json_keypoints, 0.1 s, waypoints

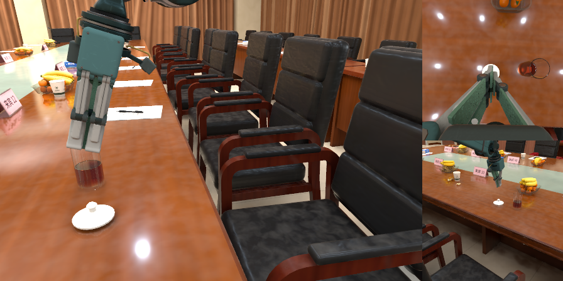R 217 -1216 959, 1 -33 -95, -100 -3 0, 0. Camera 825 -1094 1172, -91 20 -36, 22 98 -2
{"arm": {"points": [216.0, -1176.6, 1072.4, 226.9, -1215.4, 958.9, 206.9, -1216.0, 958.9]}}

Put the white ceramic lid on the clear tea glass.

{"arm": {"points": [215.6, -1176.0, 1072.2, 226.5, -1215.1, 958.9, 206.5, -1215.7, 958.9]}}
